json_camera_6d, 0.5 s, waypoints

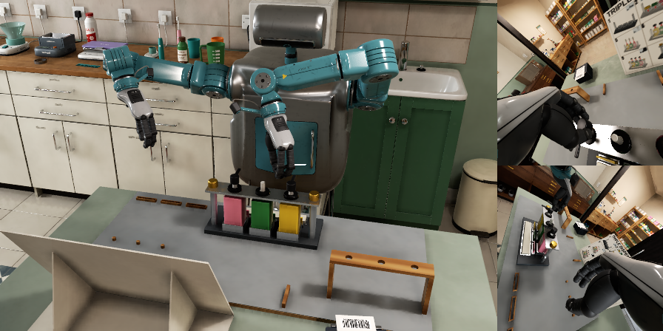R -277 -70 1389, 1 88 47, 51 40 -76, 32, tips 15 23 124, 24 70 125, 6 70 125. L 76 13 1299, 1 89 46, -44 -41 79, 15, tips 15 -31 124, 25 -60 125, 6 -62 125. Base. Camera 834, 0 -89 -46
{"right": {"position": [-0.277, -0.070, 1.389], "rotation": [0.862, -0.247, 0.442, 0.506, 0.400, -0.764], "gripper": 0.032, "thumb": [0.015, 0.023, 0.124], "index": [0.024, 0.070, 0.125], "middle": [0.006, 0.070, 0.125]}, "left": {"position": [0.076, 0.013, 1.299], "rotation": [-0.896, 0.212, -0.391, -0.445, -0.413, 0.795], "gripper": 0.015, "thumb": [0.015, -0.031, 0.124], "index": [0.025, -0.060, 0.125], "middle": [0.006, -0.062, 0.125]}, "base": [0.000, 0.000, 0.000]}

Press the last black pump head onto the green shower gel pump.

{"right": {"position": [-0.277, -0.070, 1.389], "rotation": [0.862, -0.248, 0.442, 0.506, 0.399, -0.765], "gripper": 0.032, "thumb": [0.015, 0.023, 0.124], "index": [0.024, 0.070, 0.125], "middle": [0.006, 0.070, 0.125]}, "left": {"position": [0.036, 0.019, 1.321], "rotation": [-0.701, 0.331, -0.631, -0.713, -0.318, 0.625], "gripper": 0.000, "thumb": [0.018, -0.058, 0.114], "index": [0.022, -0.047, 0.121], "middle": [0.006, -0.049, 0.119]}, "base": [0.000, 0.000, 0.000]}
